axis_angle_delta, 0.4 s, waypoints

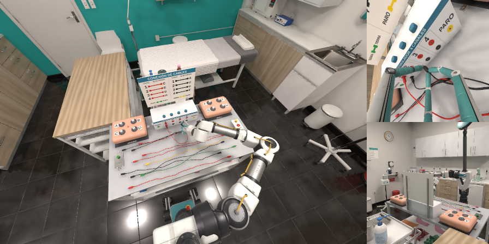R 667 -168 86, 73 21 -65, -63 -18 -76, 14, tips 0 -22 199, 8 4 200, -8 6 200. Base. Camera 150 -28 969, 53 -15 -84, -27 -96 0

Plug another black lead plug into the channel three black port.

position: 1.6 0.6 -4.2; rotation: 0.00 -0.01 -1.00 13.2; gripper: 0.0; thumb: 0.0 0.0 0.0; index: -0.9 0.0 -0.3; middle: 0.8 -0.2 -0.3
base: 0.0 0.0 0.0
